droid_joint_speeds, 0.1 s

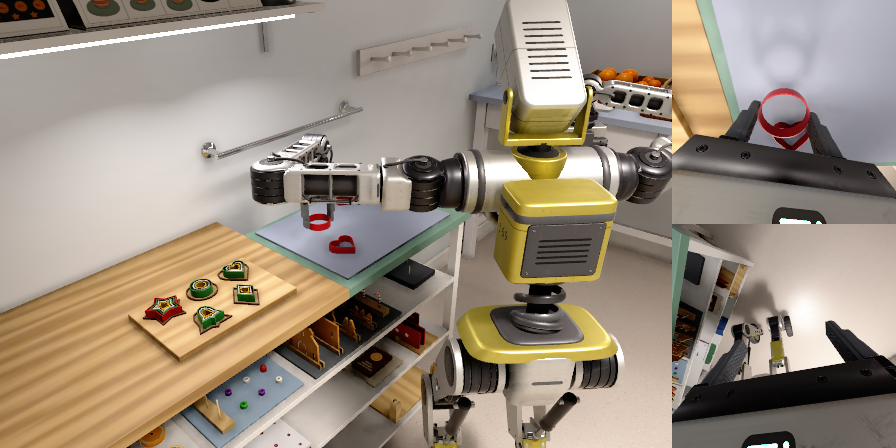R joints 113 61 -93 125 -71 97 -115, 336 -224 201, 0 0 -100, 0 -100 0, 110. L joints 105 87 -109 108 -91 85 51, 359 434 74, 0 0 -100, 50 -87 0, 64. Torso joints 351. Base. Camera -902 410 722, 88 -2 -47, -3 -100 -3

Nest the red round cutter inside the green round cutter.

[0.00, 0.00, 0.00, -0.01, 0.00, 0.00, 0.00, 0.00, -0.04, 0.65, 0.17, -0.03, -0.14, 0.20, -0.58, 0.47, 0.000, 0.000, 0.000, 0.00]
